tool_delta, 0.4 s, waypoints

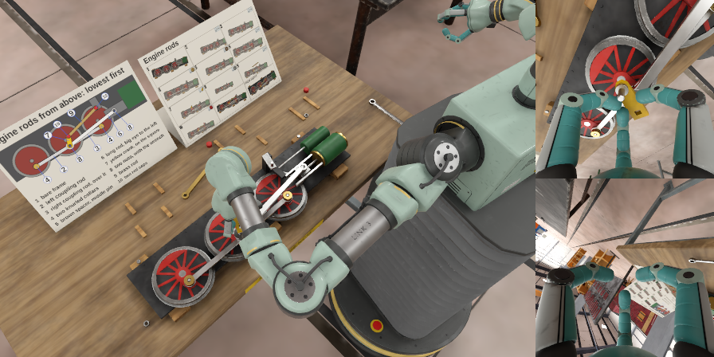R 543 859 1130, -69 58 44, -43 16 -89, 34, tips 0 -25 133, 22 13 133, -21 12 133. L -88 954 486, -2 100 0, 94 2 34, 18, tips 0 25 132, 9 -8 129, -10 -9 130. Base. Camera 1071, 0 84 54, 100 0 0

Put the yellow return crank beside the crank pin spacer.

R500500500500500500501t500501500i500500500m500500500 L502499506503500503484t500481486i501513495m497513497 B500500499
